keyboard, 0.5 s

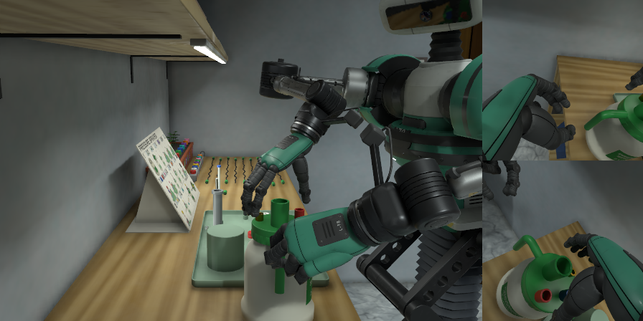R 80 248 788, 1 100 1, -88 1 -47, 96, tips 2 -16 120, 24 113 120, 6 114 121, -12 112 119, -28 104 103. L 84 263 600, -9 69 72, 98 -7 18, 27, tips 15 -26 124, 24 -68 125, 6 -68 125, -10 -41 66, -21 -39 60. Base. Camera 474, 0 20 98, 100 -1 0

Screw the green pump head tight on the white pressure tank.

R> r27 thumb 10 -2 -1 index -2 -1 2 middle -1 0 1 ring -1 1 0 little 0 3 -3 L> x1
